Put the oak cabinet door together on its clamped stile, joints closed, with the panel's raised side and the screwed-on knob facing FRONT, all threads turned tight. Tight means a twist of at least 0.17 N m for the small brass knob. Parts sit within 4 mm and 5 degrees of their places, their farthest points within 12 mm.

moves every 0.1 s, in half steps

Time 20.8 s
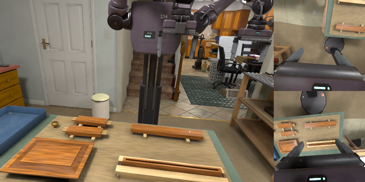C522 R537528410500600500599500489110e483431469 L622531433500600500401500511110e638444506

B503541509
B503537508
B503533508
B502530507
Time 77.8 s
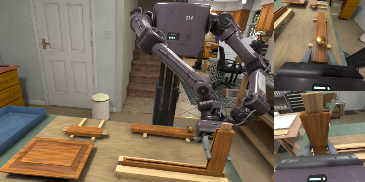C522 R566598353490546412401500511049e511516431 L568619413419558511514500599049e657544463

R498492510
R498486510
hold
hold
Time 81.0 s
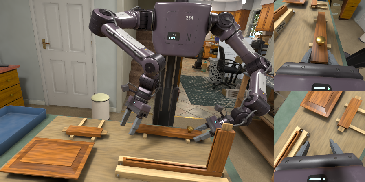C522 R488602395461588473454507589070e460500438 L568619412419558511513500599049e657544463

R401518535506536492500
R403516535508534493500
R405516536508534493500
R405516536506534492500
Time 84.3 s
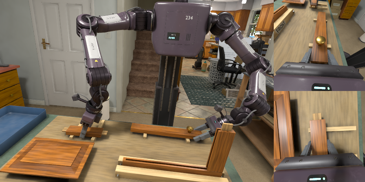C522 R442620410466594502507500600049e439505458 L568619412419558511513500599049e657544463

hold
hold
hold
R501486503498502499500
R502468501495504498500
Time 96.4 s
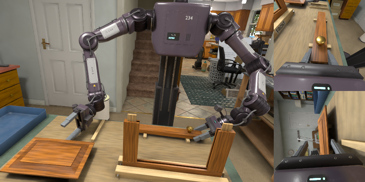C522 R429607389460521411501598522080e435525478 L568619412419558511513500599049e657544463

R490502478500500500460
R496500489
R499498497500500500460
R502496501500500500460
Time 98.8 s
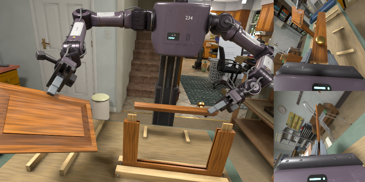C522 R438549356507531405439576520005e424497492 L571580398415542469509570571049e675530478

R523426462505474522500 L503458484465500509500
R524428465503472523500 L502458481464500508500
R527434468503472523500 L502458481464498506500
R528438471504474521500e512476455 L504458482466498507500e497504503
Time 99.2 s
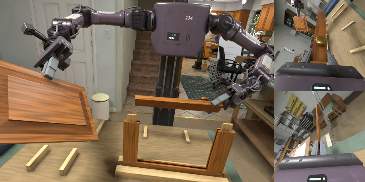C522 R443534348521538410423563509005e425494486 L571571393414529459507587549049e676529480

R533442475504472521500 L502458486465500509500e498504504
R535444481503472523500 L503456484464500508500
R538452484504472521500 L502456486464500506500
R541454486502472521500 L502456486466500507500
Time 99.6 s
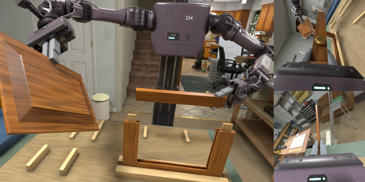C522 R450523342533547418413548493005e428488477 L571562389413514453503597523049e676529481

R544460489502472521500 L502460486468500508500
R546464494504470521500 L503466488471498507500
R549466498504470521500 L503474493480498504500
R551468499504470520500 L503484497489500504500
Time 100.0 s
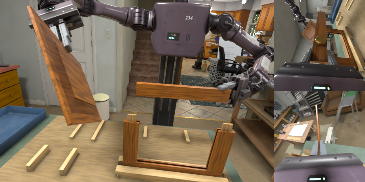C522 R460515340542556429410534473005e433481467 L571555386413502451501600503049e675531481

R553474504504470520500 L502488501494500504500
R557478506502470521500 L501494503498500504500
R559484511503470519500
R560486514503470519500
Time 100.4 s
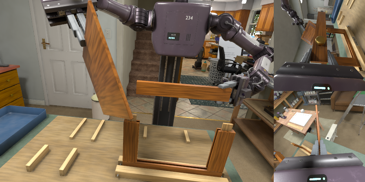C522 R472511340548566442414521453005e441473459 L571554386413500451500600500049e675531481

R562490517503470519500
R564492518503468519500
R565496521503468519500
R568498524503468517500
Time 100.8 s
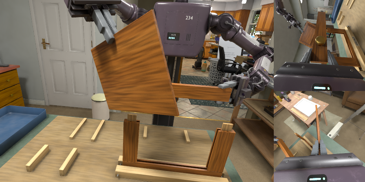C522 R486510344550575457426510434005e449466453 L571554386413500451500600500049e675531481

R569502527503468517500e553466469
R569502527503468519500
R568502528503468519500
R568504528505468518500
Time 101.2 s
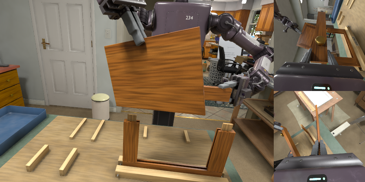C522 R502511349547584472444503417005e460458448 L571554386413500451500600500049e675531481

R569504527503468517500
R569504527503468517500
R565502527503470519500
R565502527503468519500
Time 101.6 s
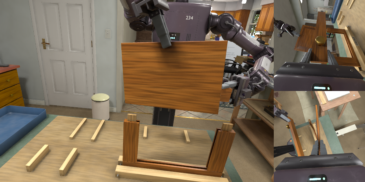C522 R517513354540591485466500406005e474453444 L571554385413500451500600500049e675531481

R565504527503468517500
R561508525504472515500
R546520519503480512500
R532532512501488507500
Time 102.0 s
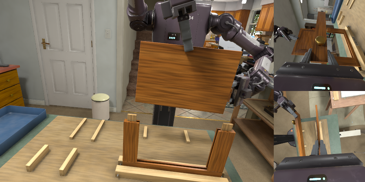C522 R531516358530595496487500401005e489450441 L572554386413500451500600500049e675531481

R515534507499494502500
R505526504500498500500
R498512504
hold
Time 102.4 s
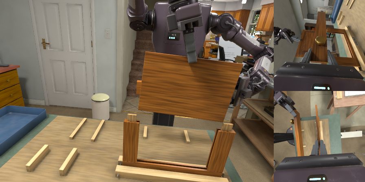C522 R533522358529596497489500401005e490453439 L571554386413500451500600500049e675531481

hold
hold
hold
hold
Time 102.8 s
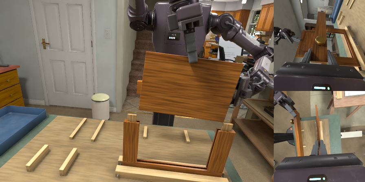C522 R534522358529596497489500401005e490453439 L572554386413500451500600500049e675531481

R493498506
R490498507
hold
hold
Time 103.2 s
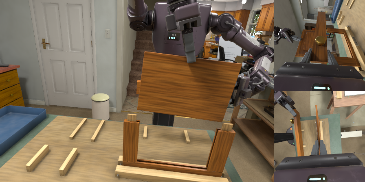C522 R532522359529596497489500401005e489452439 L571554386413500451500600500049e675531481

hold
hold
R498498505
hold
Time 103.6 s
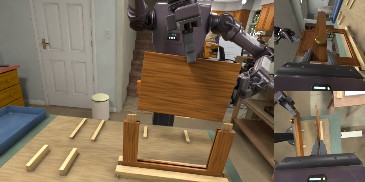C522 R533522359529596497489500401005e489452439 L572554386413500451500600500049e675531481

hold
hold
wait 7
R499502506
R501508507
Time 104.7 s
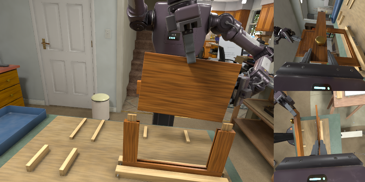C522 R533523359529596497489500401005e489453439 L572554386413500451500600500049e675531481

R501510507501500498500
R500512504
R498514504
R498512505
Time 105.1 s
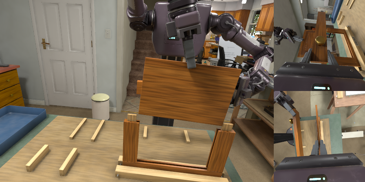C522 R533526359530595497489501401005e488454439 L572554386413500451500600500049e675531481

R498512505
R498512505
R496510505
R496508505498500499500
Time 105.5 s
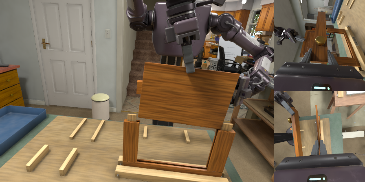C522 R533529359530595497489500401005e487455438 L572554386413500451500600500049e675531481

R494508504499500497500
R493506506500500496500
R491504505500500496500
R491506505500500496500
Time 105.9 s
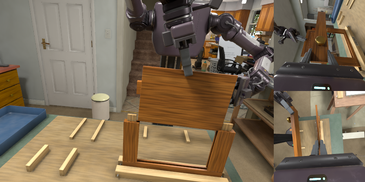C522 R532531359532595497489500401005e484456438 L571554386413500451500600500049e675531481

R493508506500500496500
R493510506
R494510504499500497500
R496510505
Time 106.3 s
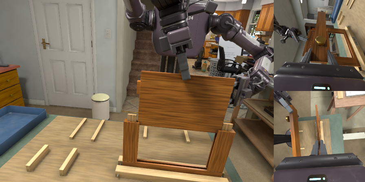C522 R531534359534594496489500401005e481458438 L572554386413500451500600500049e675531481

R496504505
hold
hold
hold
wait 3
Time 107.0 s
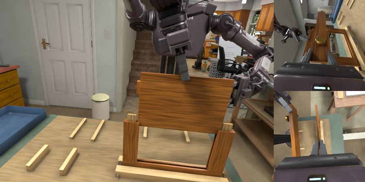C522 R531535359534594496489500401005e480459438 L572554386413500451500600500049e675531481

R498510505
R498524505
R496542505
R497558503
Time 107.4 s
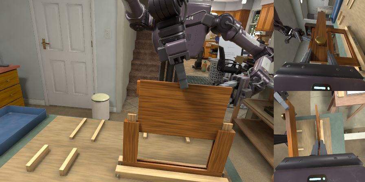C522 R531542360534594496489500401005e479461437 L572554386413500451500600500049e675531481

R497568503501500498500
R497568503
R496566505
R498564505 L498496504498500504500
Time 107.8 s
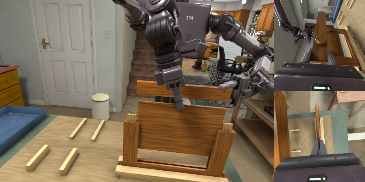C522 R531558359535594497489500401005e478469434 L571554385413500451500600500049e675531481

R498558505
R498550504
R498540504
R498532505
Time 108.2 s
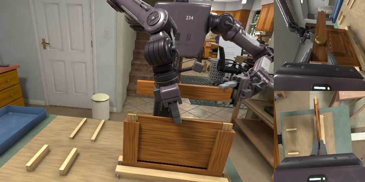C522 R531569359535594497489500401005e478476432 L572554386413499451499600500049e675531481

R498522505
R498516504500500500525
hold
hold
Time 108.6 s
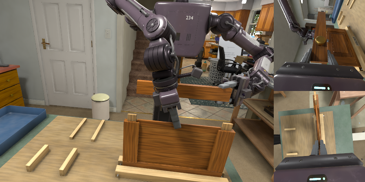C522 R531572359535594496489500401005e479478431 L571554386413499451499600500049e675531481

hold
hold
hold
hold
hold
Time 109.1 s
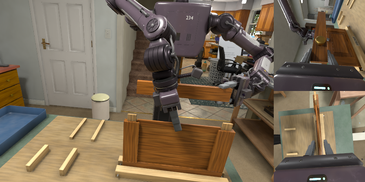C522 R531573359535594497489500401030e479478431 L572554386413499451499600500049e675531481

R497488503498500499514
R497476503
R497458503500500500500
R498442504
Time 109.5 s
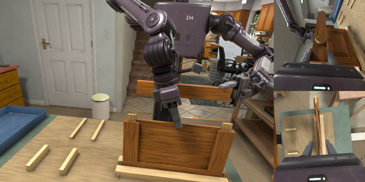C522 R531568359535594496489500401044e478475432 L571554386413499451499600500049e675531481

R498426504
R498418504
R498422504499500502500 L496496494
R498436504 L491496481
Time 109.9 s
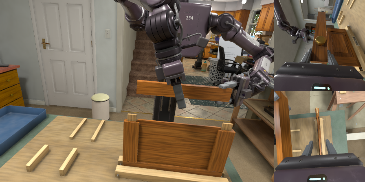C522 R531551359534594496489499401044e478466435 L571554385413499451499600500049e674532481

R497456501 L484496458
R497474501 L478496436
R497488501 L474494421
L472494415
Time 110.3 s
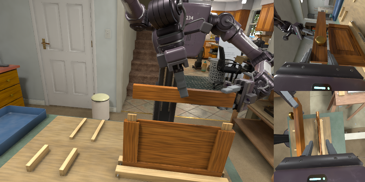C522 R531545359534594496489500401044e479463436 L567554371413499452499600499049e667538471

L474494421500500500500
L477494433
L485494456
L491494476
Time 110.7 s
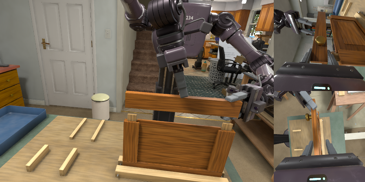C522 R531545359534594496490500401044e479463436 L562554356412500452501600500049e658540459

L498494490
hold
L498496504
hold
hold
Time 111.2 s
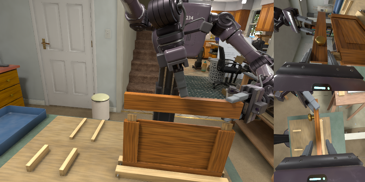C522 R531544359534594496489500401044e479463436 L562554354413500452500600500049e657540458

hold
L500496504
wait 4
L499496502
hold
hold
hold
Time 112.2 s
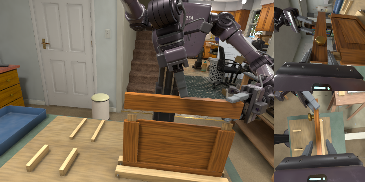C522 R531545359534594496490500401044e479463436 L562554354413500452500600500049e657540458

R498506505
R498516505
R498530505
R499538506
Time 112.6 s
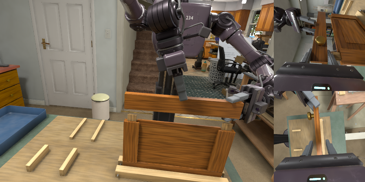C522 R531548359534594496490499401044e478465435 L562553354413500452500600500049e657540458

R499544506501500498500
R499542506501502498460
R499532508500502500460
R499518506500500500460
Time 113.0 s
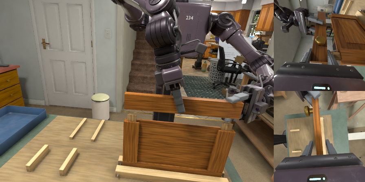C522 R531557360535594496489500401044e477469434 L562554354413500452500600500049e657540458

R498508504
L500496504
R498498504498500499470
hold
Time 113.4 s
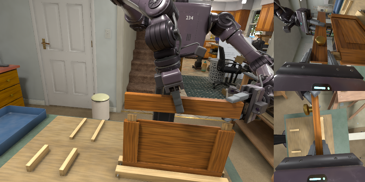C522 R531559360535594496489500401018e477470434 L562554354413500452501600499049e657540458

R498498504
hold
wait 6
L498496504500500500510
L498496504500500500509
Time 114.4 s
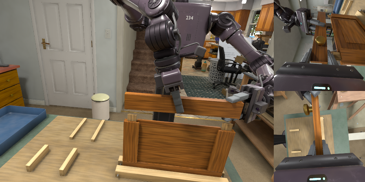C522 R531559360535593496489500401018e477470434 L562553354413501452501600499049e657540458

R498498504 L498498504499500502500
hold
hold
R499494502
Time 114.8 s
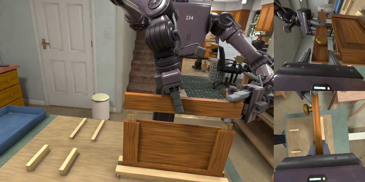C522 R531559360535594496489500401018e477470434 L562553354412500452500600499058e657540458

L504500506
L511498509
L527498519
L544498529
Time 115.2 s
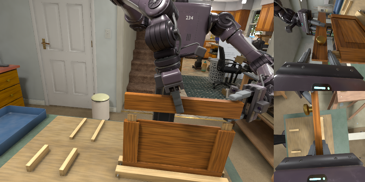C522 R531559360535594496489500401018e477470434 L565553356413500451500600499058e659540460

L553504543
L552516560
R498498504500500500500 L537528569
R497502501500500504500 L517532565
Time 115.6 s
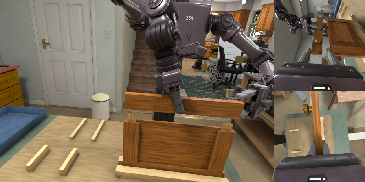C522 R531559360535594496489500401018e477470434 L576557368413500451500600499058e668536471

R496506498502500505500 L504528550
R496508498502498505500 L500518533
R496506498 L499510517
R497500501499500502500 L498502510
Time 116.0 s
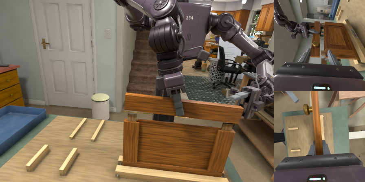C522 R531561359531595497490501401018e481471432 L577562375413500451500600499058e671536476

hold
R498496505
hold
hold
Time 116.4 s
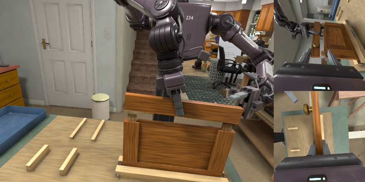C522 R531561359530595497490500401018e481471432 L577562376413500452500600499058e671535477

hold
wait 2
R498500505
R497504507498502499500
R498508505
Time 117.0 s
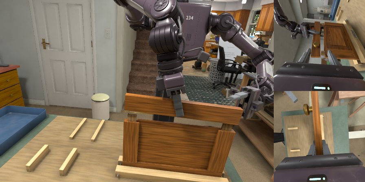C522 R531562359530595496489500401018e481471432 L577562376413500452500600499058e671536477

R498508505
R498508504501500498500
R498510504
R498512504
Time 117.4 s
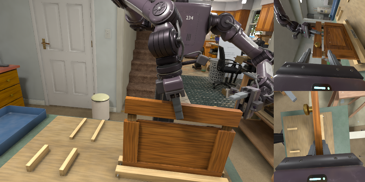C522 R531564359532595496489500401018e480473432 L577562376413500452500600499058e671535477

R496514505
R498514505
R500520504
R500526504501500498500
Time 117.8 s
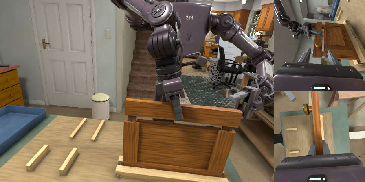C522 R531564359532595495489499401018e480473432 L577562376413500452500600499058e671536477

R499532506502500496500
R499538506502500495500
R499542506
R499542506
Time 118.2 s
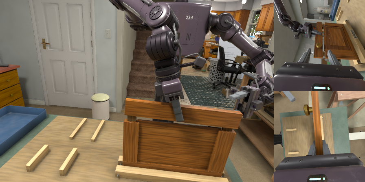C522 R531565359534594495489498401018e480475431 L577562376413500452500600499058e670536476

hold
hold
R499532508
R499522508
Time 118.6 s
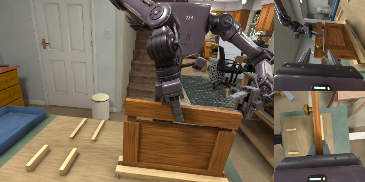C522 R531565359533594495489499401018e480475431 L577562376413500452500600499058e670536476

R498512505503500499500
R498502505502500501500
R495496506
R492492507
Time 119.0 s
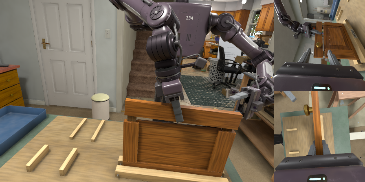C522 R531565359534594496489500401018e479474432 L577562375413500452500600499058e671536476

hold
hold
R498492505500498500500 L498498504
hold
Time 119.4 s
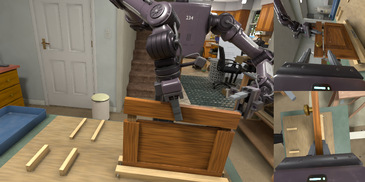C522 R531565359532595497489500401018e480473432 L577562376413500452500600499058e671535477

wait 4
R497494503
hold
hold
hold
R498498504
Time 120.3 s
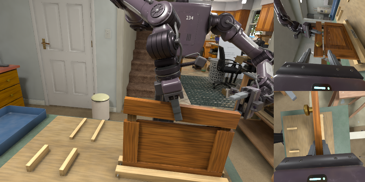C522 R530565359532595497490500401018e480473432 L577562375413500452500600499058e671536477

R498500505499500493500
R498502505
R500502504499500493500
R503504503499500493500
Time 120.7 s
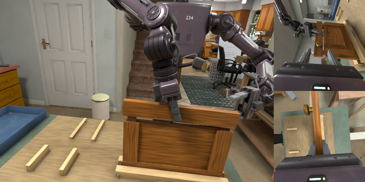C522 R530566359534594496489500401018e478474432 L577562375412500452500600499058e671536477

R505508504499500493500
R505514504
R505520504
R505526504501500494500
